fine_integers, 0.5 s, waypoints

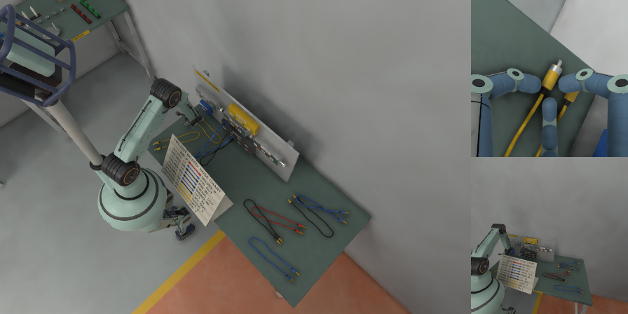R 495 216 770, 24 52 -82, 96 0 29, 23, tips 0 -19 133, 17 10 133, -17 10 133. Base. Camera 21 -705 2278, 28 32 -90, 72 -70 -2
49459,21600,77003,-19173,-20868,-8559,2324,0,-1916,13256,1711,1011,13288,-1702,1014,13283,0,0,0

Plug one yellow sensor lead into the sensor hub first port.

49006,21731,76807,-14864,-23220,-7782,2354,0,-1913,13256,1729,1024,13300,-1765,972,13215,19,-1,0
